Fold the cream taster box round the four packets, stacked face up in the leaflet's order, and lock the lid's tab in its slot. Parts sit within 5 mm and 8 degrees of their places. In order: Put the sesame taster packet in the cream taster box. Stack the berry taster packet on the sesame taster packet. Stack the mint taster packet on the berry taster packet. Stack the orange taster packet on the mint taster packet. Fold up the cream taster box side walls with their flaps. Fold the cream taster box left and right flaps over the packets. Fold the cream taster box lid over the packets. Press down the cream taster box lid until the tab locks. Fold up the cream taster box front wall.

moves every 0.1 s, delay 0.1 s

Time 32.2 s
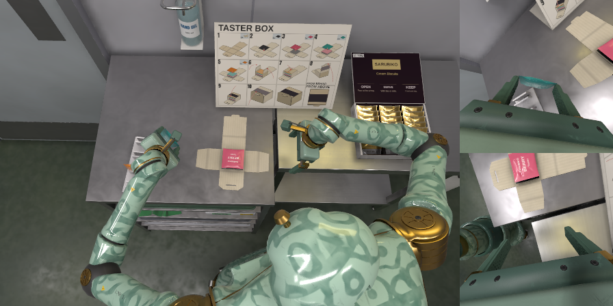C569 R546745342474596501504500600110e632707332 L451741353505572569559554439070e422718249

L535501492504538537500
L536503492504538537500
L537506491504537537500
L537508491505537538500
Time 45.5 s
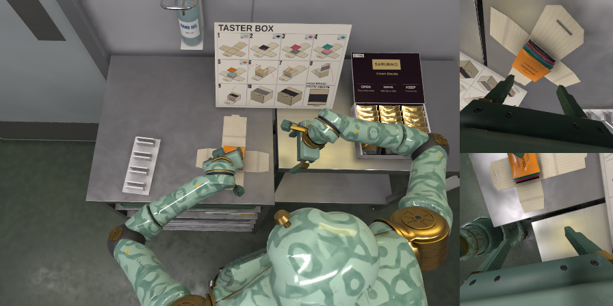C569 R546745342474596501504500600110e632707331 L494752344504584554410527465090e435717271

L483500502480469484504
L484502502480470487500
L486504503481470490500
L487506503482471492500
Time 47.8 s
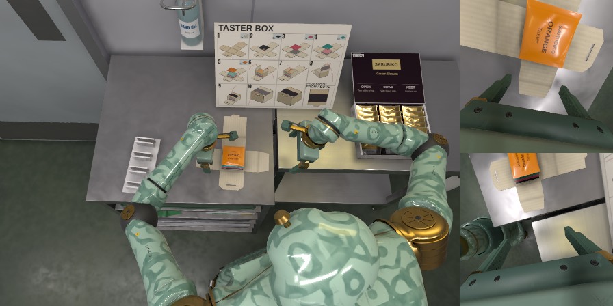C569 R546745342474596501504500600110e632707332 L482765346502600500495500400094e444710284

L501510499501500501500
L500505499
hold
L500505499500500500480
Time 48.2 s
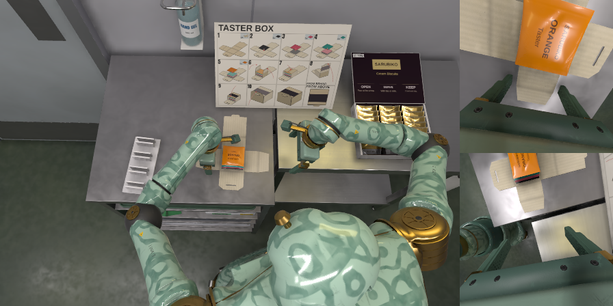C569 R546745342474596501504500600110e632707331 L483769346500600500495500400093e446712284

hold
hold
hold
L499505499500500501497
hold
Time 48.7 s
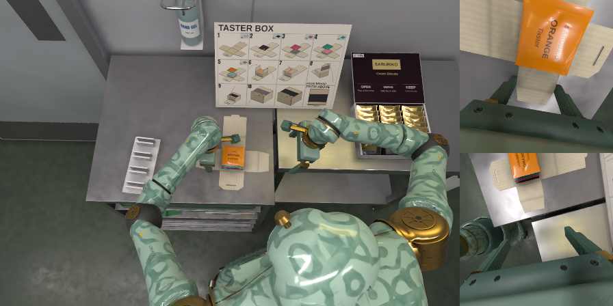C569 R546745342474596501504500600110e632707331 L483769346501600500495500400076e446712284

hold
L500503499
L500501499501500503500
L500498500501500510500
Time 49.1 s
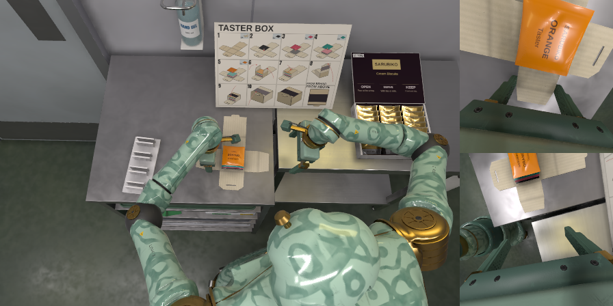C569 R546745342474596501504500600110e632707331 L483769346500600500495500400076e446712284

L501495500501500517500
L502492500501500523500
L502491500502500526500
L502491500502500525500
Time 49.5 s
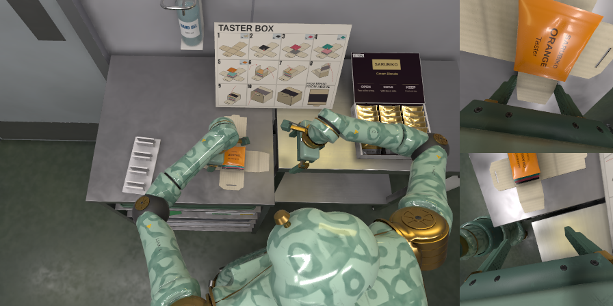C569 R546745342474596501504500600110e632707332 L483767346474597501495500400076e450709288

L502492500501500521500
L501495500501500514500
hold
L500499499500500502500
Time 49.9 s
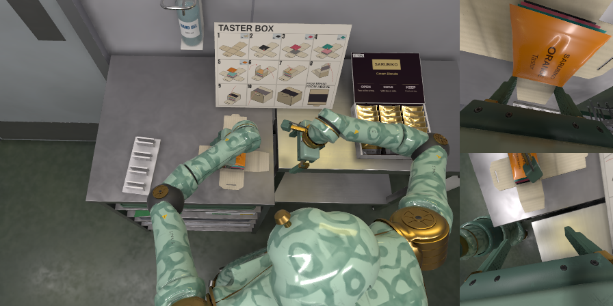C569 R546745342474596501504500600110e632707332 L484765346451587503495501400076e460706294

L500499499500500500524
L500500499500500500500
hold
hold
